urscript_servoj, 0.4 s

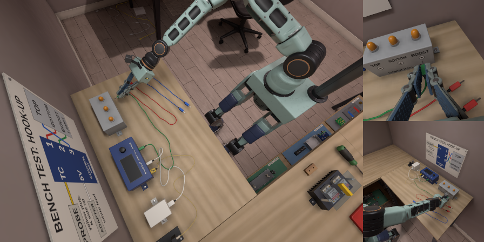R joints 74 66 49 90 -6 2 125, 657 -370 59, 79 -1 -61, -2 -100 0, 10. Torso joints 345. Camera 682 101 744, -26 -28 -93, -84 54 7
servoj([1.2949, 1.1532, 0.8615, 1.5689, -0.1044, 0.0418, 2.1800])
rq_move(237)
set_torso([0.345])

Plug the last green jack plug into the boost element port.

servoj([1.2838, 1.1545, 0.8565, 1.5575, -0.1003, 0.0416, 2.1811])
rq_move(255)
